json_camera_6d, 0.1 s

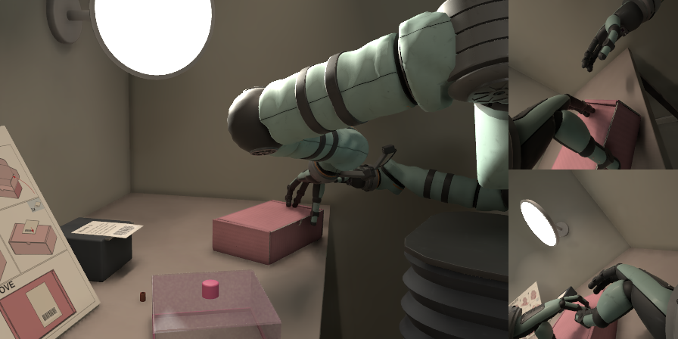R 163 19 1146, -57 16 -80, -82 -16 55, 40, tips 12 13 105, 18 65 105, 4 66 105. L 104 89 1074, -20 94 29, 41 35 -85, 79, tips 12 7 104, 18 -83 106, 4 -85 105. Base. Camera 1120, 3 -98 -17
{"right": {"position": [0.163, 0.019, 1.146], "rotation": [0.037, -0.974, -0.221, -0.819, -0.156, 0.552], "gripper": 0.040, "thumb": [0.012, 0.013, 0.105], "index": [0.018, 0.065, 0.105], "middle": [0.004, 0.066, 0.105]}, "left": {"position": [0.104, 0.089, 1.074], "rotation": [0.892, 0.051, 0.449, 0.406, 0.347, -0.845], "gripper": 0.079, "thumb": [0.012, 0.007, 0.104], "index": [0.018, -0.083, 0.106], "middle": [0.004, -0.085, 0.105]}, "base": [0.000, 0.000, 0.000]}

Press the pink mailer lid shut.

{"right": {"position": [0.163, 0.019, 1.146], "rotation": [0.036, -0.975, -0.221, -0.819, -0.156, 0.553], "gripper": 0.040, "thumb": [0.012, 0.013, 0.105], "index": [0.018, 0.065, 0.105], "middle": [0.004, 0.066, 0.105]}, "left": {"position": [0.081, 0.086, 1.089], "rotation": [0.892, 0.051, 0.449, 0.406, 0.343, -0.847], "gripper": 0.080, "thumb": [0.013, 0.006, 0.104], "index": [0.018, -0.089, 0.102], "middle": [0.004, -0.086, 0.105]}, "base": [0.000, 0.000, 0.000]}
